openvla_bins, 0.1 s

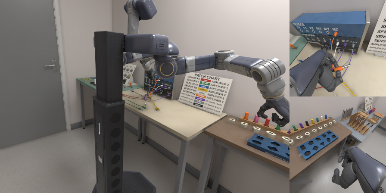R 493 97 611, -4 72 69, 89 34 -31, 10, tips 17 29 106, 18 65 108, 6 43 74, -10 40 66, -21 39 59. L 96 -140 1430, 31 95 6, -22 13 -97, 2, tips 17 -34 106, 19 -57 107, 7 -45 62, -10 -43 55, -22 -42 50. Base. Camera 496, 6 -95 -30

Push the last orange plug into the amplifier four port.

128 128 128 128 128 128 28 128 128 128 128 128 128 128 128 128 128 128 128 128 128 128 125 124 137 127 114 125 0 128 128 128 128 128 128 128 128 128 128 128 128 128 128 128 128 128 128
